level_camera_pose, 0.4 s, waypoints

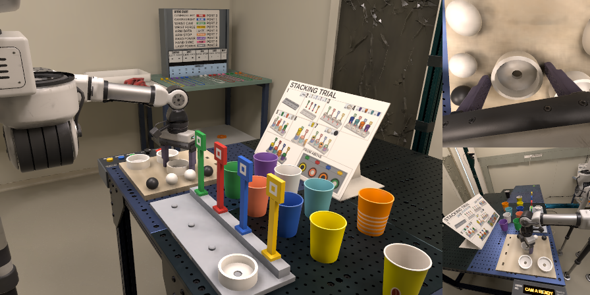R -133 459 1073, 0 100 0, -87 0 50, 92. Base. Camera 492, 0 35 94, 100 -1 0
R467615518500600500413500550092 B500500500

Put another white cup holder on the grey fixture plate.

R467615518500600500413500550069
